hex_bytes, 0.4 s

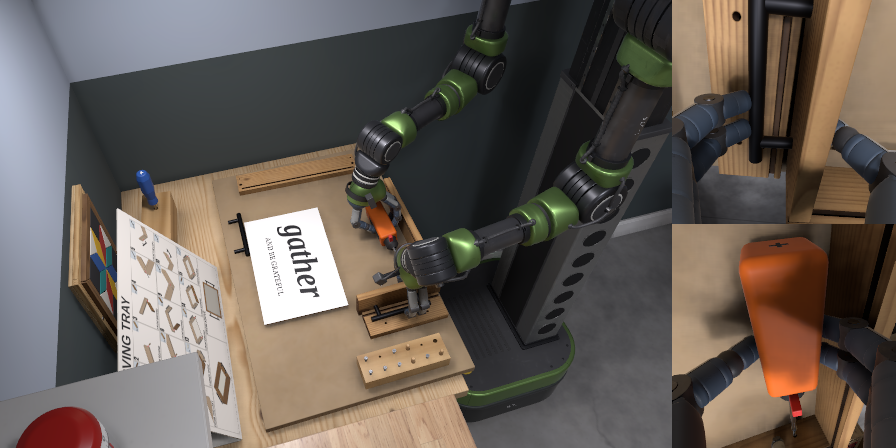R 81 1044 865, 33 94 -5, 90 -29 32, 35, tips 0 -24 143, 12 28 147, -12 29 147. L 130 1050 662, 0 100 -1, -30 1 95, 45, tips 0 31 145, 12 -31 146, -12 -31 146. Base. Camera 1951, -2 77 64, 100 3 0

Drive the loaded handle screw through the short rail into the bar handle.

7B37FE803800800800D70800800800800800800800800800800800800800800800C32800800800800800800800800800800800800
